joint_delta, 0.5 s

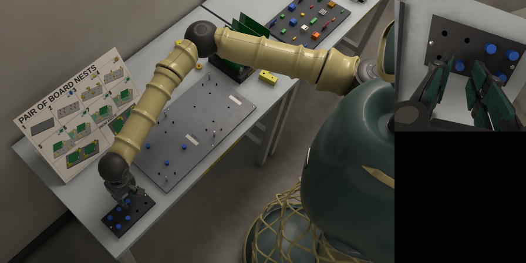R joints 91 9 79 86 -89 -79 105, 731 183 56, 0 0 -100, 47 88 0, 30. Torso joints 707. Base. Camera 379 590 1317, 13 -49 -86, -97 -26 0

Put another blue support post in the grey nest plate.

R484495486491488517498477 T498 B500500500
